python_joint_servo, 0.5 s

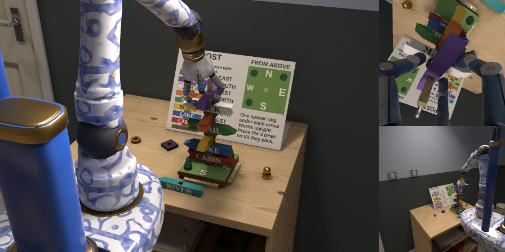R joints 5 3 -8 126 1 32 -102, 455 -94 1034, 30 -7 -95, 5 100 -6, 49, tips 0 -37 146, 24 17 145, -25 18 145. Torso joints 558. Base. Camera -704 -517 1666, 80 32 -51, 37 -93 -2
arm.servo_j([0.096, 0.061, -0.139, 2.205, 0.010, 0.562, -1.773])
arm.gripper.move(0.049)
arm.move_thumb(0.000, -0.037, 0.146)
arm.move_index(0.024, 0.017, 0.145)
arm.move_middle(-0.025, 0.018, 0.145)
torso.move(0.558)
base.move(0.000, 0.000, 0.000)

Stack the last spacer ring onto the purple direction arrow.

arm.servo_j([0.090, 0.003, -0.135, 2.204, -0.009, 0.621, -1.751])
arm.gripper.move(0.055)
arm.move_thumb(0.000, -0.037, 0.147)
arm.move_index(0.030, 0.018, 0.147)
arm.move_middle(-0.030, 0.018, 0.147)
